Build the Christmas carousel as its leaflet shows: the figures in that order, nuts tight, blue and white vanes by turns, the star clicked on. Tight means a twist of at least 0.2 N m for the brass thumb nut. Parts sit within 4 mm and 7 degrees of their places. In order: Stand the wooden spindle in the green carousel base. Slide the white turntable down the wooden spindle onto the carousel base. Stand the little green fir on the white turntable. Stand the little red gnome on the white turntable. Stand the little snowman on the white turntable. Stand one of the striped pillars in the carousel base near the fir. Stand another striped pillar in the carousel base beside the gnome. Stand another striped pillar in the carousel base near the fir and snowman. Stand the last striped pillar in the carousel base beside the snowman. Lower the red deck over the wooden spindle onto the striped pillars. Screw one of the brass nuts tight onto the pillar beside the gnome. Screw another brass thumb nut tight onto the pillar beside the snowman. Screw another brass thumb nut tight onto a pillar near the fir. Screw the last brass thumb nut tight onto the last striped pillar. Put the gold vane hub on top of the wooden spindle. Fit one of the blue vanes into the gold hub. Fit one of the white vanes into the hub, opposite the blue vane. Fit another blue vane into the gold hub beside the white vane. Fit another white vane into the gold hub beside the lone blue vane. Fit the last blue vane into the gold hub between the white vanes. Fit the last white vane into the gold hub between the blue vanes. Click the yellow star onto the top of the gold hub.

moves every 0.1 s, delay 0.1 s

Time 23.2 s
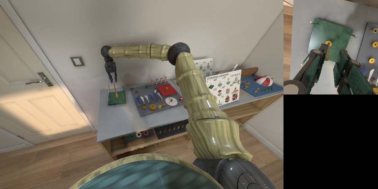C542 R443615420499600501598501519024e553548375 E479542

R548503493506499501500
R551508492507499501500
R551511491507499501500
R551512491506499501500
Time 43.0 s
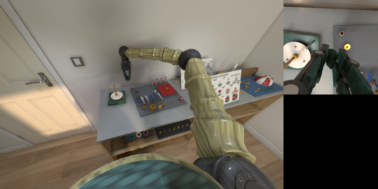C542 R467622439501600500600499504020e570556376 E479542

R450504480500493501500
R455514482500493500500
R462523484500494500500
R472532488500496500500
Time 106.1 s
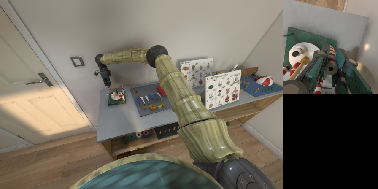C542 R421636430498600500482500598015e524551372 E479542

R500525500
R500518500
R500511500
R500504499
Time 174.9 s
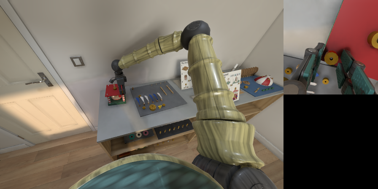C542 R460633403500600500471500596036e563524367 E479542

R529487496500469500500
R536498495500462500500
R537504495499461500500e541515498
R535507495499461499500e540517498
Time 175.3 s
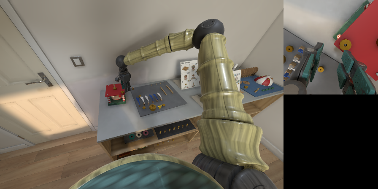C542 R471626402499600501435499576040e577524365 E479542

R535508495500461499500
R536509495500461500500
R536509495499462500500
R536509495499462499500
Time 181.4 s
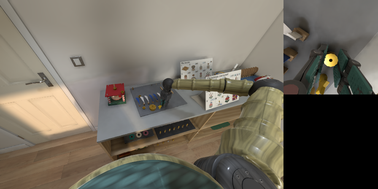C542 R554665392500600500561499420023e653575332 E479542

R497482500500499500500
R492467501500497500500
R481458501500492500500
R470458501500488500500
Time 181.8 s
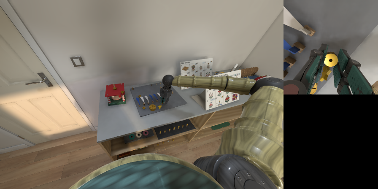C542 R551655392500600500563500423023e653573332 E479542

R461463503500484500500
R455470504500480500500e470487529
R450478503500478500500e465489532
R447483502500477500500
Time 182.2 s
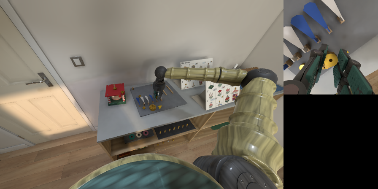C542 R534640393500600500582500442023e644567341 E479542

R447486502500477500500
R446487503500477500500
R446488503500477501500
R446489503500476501500e457493525
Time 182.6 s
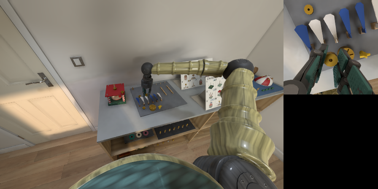C542 R508633394501600500598499479023e621560358 E479542

R447489502500476500500e454496524
R446489503500477500500
R446489503500477501500
R446488502500476501500
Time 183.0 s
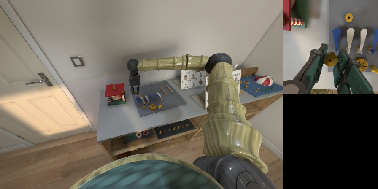C542 R487629395501600500599499510023e605558366 E479542

R446488503501477501500
R446488503500477501500
R446489503500476500500e451498511
R446489503501476500500e451499509
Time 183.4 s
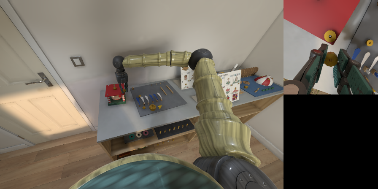C542 R460623397501600500587500549023e577554374 E479542

R446491502501477501500e450500507
R446493502500477501500e450502505
R448499503500477501500
R452504503501479500500
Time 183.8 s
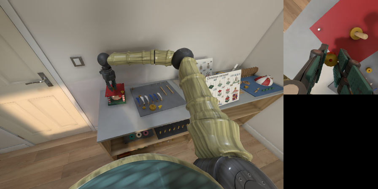C542 R440621398500600499568500574023e560555376 E479542

R463512502501484500500
R475518501501489501500
R488518501500494501500
R496514501500498501500
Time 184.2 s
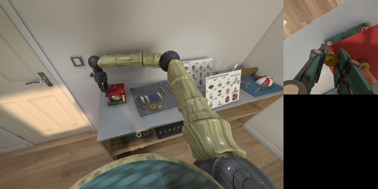C542 R425626398500600500549500587023e543558377 E479542

R500508500
hold
hold
hold
hold
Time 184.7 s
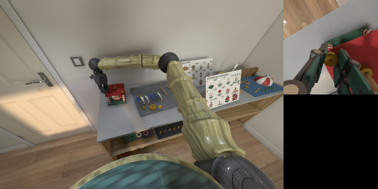C542 R425629399500600500549500587023e542560377 E479542

hold
hold
R501500500
hold
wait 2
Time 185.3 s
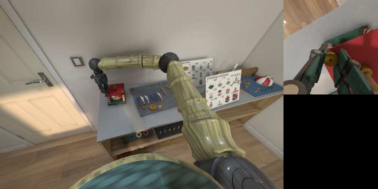C542 R425629399500600500549500587023e543560377 E479542

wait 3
R503501498501500500500
R505503496
R506504496
R505504497
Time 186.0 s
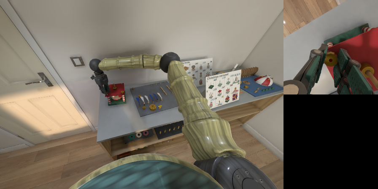C542 R426630398500600501549499587023e544560377 E479542

R503505499
R501506500
R500506500
R500506499501500501500
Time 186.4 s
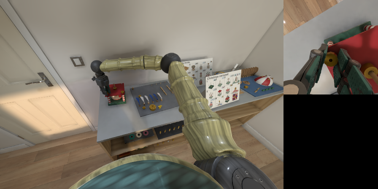C542 R427633397500600501549499587023e545561377 E479542

hold
R500501500500500500500
hold
hold
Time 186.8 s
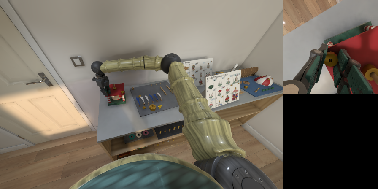C542 R428634397499600501549499587023e546562377 E479542

R500501500500513500500
R500501500500528500500
R500501500500540500500
R500501500500547500500e498499500
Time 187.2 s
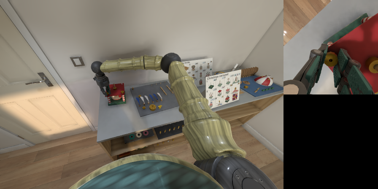C542 R428634397499600501571500570023e545561377 E479542

R500501500500550501500
R500501500500551501500
R500501500500551501500
R500501500500550501500
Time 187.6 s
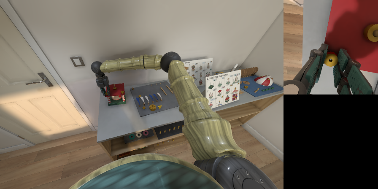C542 R427634397500600501600500502023e545560377 E479542

R500501500500550501500
R500501500500550501500
R500501500500551501500e501495499
R500501500501551501500
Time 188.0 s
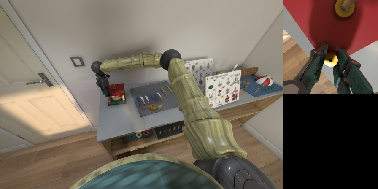C542 R428634397499600500573501432023e544556377 E479542

R500501500501550501500
R500501500501550501500
R500501500501550501500
R500501500500551500500e498495499
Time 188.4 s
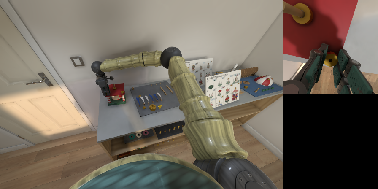C542 R427634397499600500506500400023e544553376 E479542

R500501500500551500500
R500501500501550501500
R500501500501550500500
R500501500500550500500
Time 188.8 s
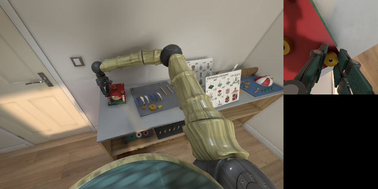C542 R427634397499600501435500424023e543550375 E479542

R500501500500551501500
R500501500501551500500
R500501500500550500500
R500501500500550501500e497491497
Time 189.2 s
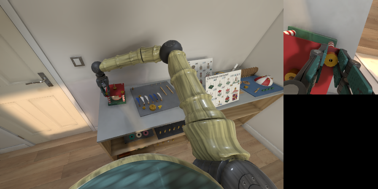C542 R427634397499600501400499501023e541543373 E479542

R500501500501551501500
R500501500501552501500
R500501500500552501500
R500501500500553501500
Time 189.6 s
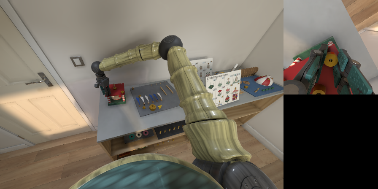C542 R427634397499600501423498564023e539539372 E479542

R500501500501552500500
R500501500501545500500e494488495
R500501500500535500511
R500501500500520500500
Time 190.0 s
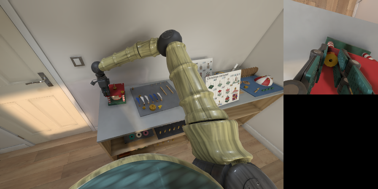C542 R427634397499600501490499599025e536533369 E479542

R500500500501507500500
R500499500
R500499500500498500500
R500500500500487500500
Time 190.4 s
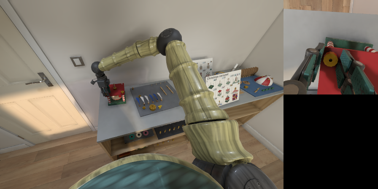C542 R428634397499600501496499600034e536532369 E479542

R500500500500474500500
R500500499500462500500
R499499500500453500500
R499500500500449500500
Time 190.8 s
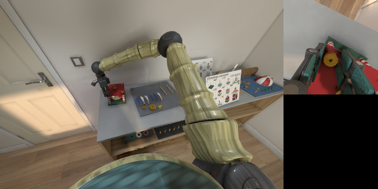C542 R428634397499600501453498588034e537535370 E479542

R500501500500448499500
R500500499500447499500
R500500499500448500500
R500500500500448500500
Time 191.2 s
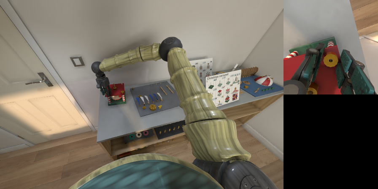C542 R427634397499600501404499527034e540541372 E479542

R500500500500448499500e507521506
R499500499500448499500
R499501500500448500500
R500500500500449500500e505512503
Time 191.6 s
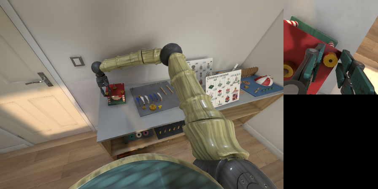C542 R427634397499600501413499451034e543548374 E479542

R500500499500450499500
R500500500500450499500
R499500500500450500500
R500500499500451500500
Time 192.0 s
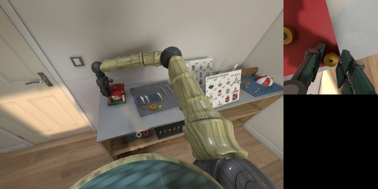C542 R427634397499600501472501404034e544553376 E479542

R500500499500451499500
R500500500500450499500e501510502
R499500500500450500500
R500500500500451500500
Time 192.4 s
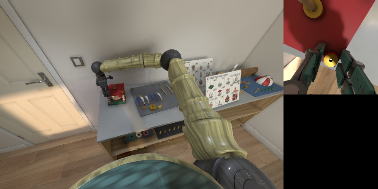C542 R428635397499600501546501411034e545556376 E479542

R500500499500450499500
R500500499500450499500
R500500500500450499500
R500500500500451500500
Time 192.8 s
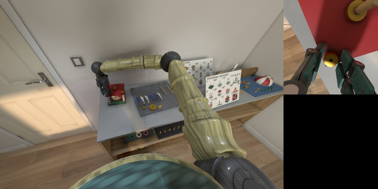C542 R428635397499600501594501467034e545559377 E479542

R500500500500451500500e503508501
R500500500500450499500
R500500500500450499500
R499499500500450500500
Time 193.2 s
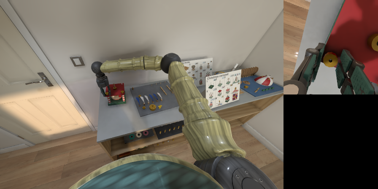C542 R428634397499600501587500549034e545562377 E479542

R500499499500451500500
R500500499500457499500e500507501
R500500500500465499500
R499501500500478500500
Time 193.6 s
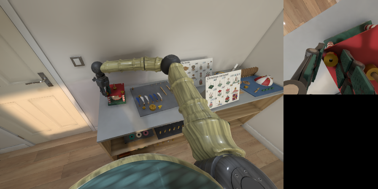C542 R428635397499600501545499589034e546564378 E479542

hold
hold
R500499500500500500466
hold
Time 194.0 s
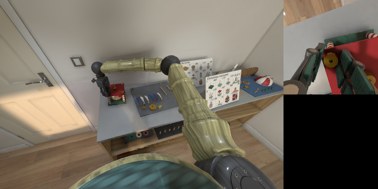C542 R427635397499600501533499594034e546565378 E479542

hold
hold
hold
hold
R500500499501512500500
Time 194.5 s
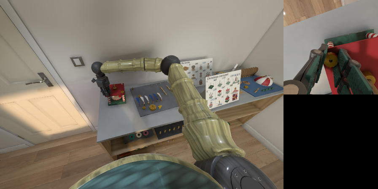C542 R427635397499600501533499595023e546565378 E479542

R500500499501525500500
R500500499500537500500
R500500500500545500500
R500500499500549500500
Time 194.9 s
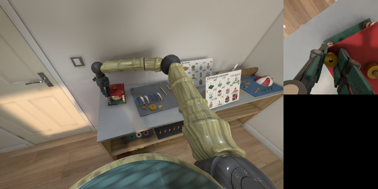C542 R427635397499600501569500572023e545563377 E479542

R500500499500550501500
R500500499500550501500
R499500499500550501500e492467494
R500500500500550501500e489451490
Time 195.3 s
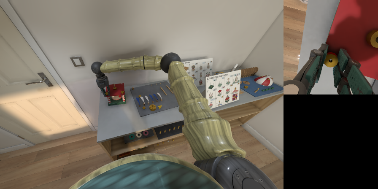C542 R427635397500600501599500514023e545560377 E479542

R500499500500551500500
R500499500500552500500
R500499500501552501500
R500499500501552500500
